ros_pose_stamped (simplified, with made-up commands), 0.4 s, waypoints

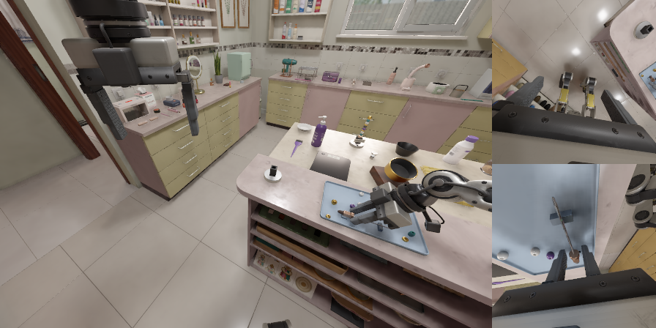R 372 -373 755, 26 44 -86, -86 52 0, 29. L 389 110 1065, 0 0 -100, 0 -100 0, 110. Base. Camera 125 -9 1194, 77 -8 -64, -11 -99 0
right_pose: {position: {x: 0.3725, y: -0.3726, z: 0.7552}, orientation: {x: -0.475, y: 0.840, z: 0.129, w: 0.230}}
right_gripper: {position: 0.0289}
left_pose: {position: {x: 0.3885, y: 0.1104, z: 1.0654}, orientation: {x: 1.000, y: 0.001, z: 0.000, w: 0.000}}
left_gripper: {position: 0.1100}
base: {forward: 0.0000, left: 0.0000, turn_left: 0.000}

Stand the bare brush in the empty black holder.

right_pose: {position: {x: 0.3723, y: -0.3727, z: 0.7553}, orientation: {x: -0.475, y: 0.840, z: 0.129, w: 0.230}}
right_gripper: {position: 0.0120}
base: {forward: -0.0002, left: 0.0000, turn_left: 0.000}
